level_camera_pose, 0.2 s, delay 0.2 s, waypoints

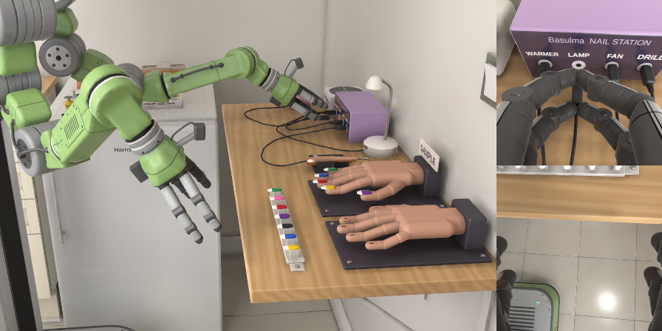R -82 490 934, 51 85 13, 17 5 -98, 126, tips 18 -74 147, 18 74 147, -18 74 147, -18 -74 147. L 193 522 1561, 84 54 8, 9 0 -100, 0, tips 18 2 145, 18 -7 147, -18 -9 147, -18 5 147. Base. Camera 578, 0 40 92, 100 0 0
R479622484551585513517505402126t500500500i500500500m500500500r500500500 L548631640584554508509500400000t500500500i500500500m500500500r500500500 B500500500

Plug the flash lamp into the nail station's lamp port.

R480622484 L552630640584554508509500400000t500462467i500554443m500555445r500447444
